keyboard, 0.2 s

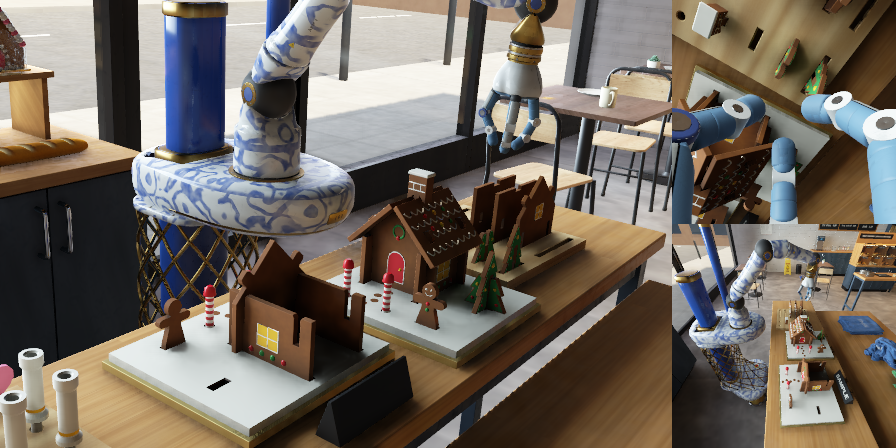R 329 326 1431, -7 100 5, 75 9 -65, 30, tips 0 -23 146, 20 11 146, -20 11 147. Base. Camera 573, 2 33 94, 100 -6 0

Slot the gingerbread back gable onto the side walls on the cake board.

> d40 f10 w37
